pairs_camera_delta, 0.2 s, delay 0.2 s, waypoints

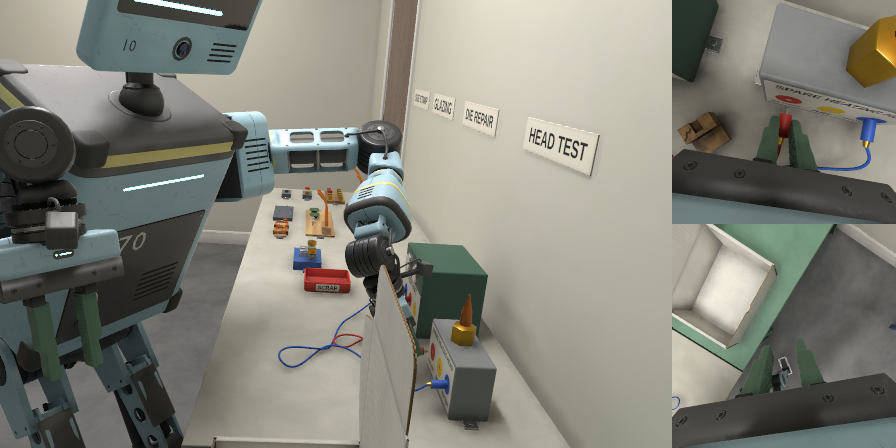R -259 133 540, 12 99 11, -67 16 -73, 28. L 150 237 1055, 43 86 29, 7 29 -95, 13. Base. Camera 1367, 8 -96 -28

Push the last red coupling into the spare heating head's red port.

R: position x=+0 y=+0 z=+0 rotation rx=-0.1 ry=-0.1 rz=-0.1 | L: position x=+12 y=-1 z=+3 grip=-13 | base forward=+0 left=+0 turn_left=+0.0
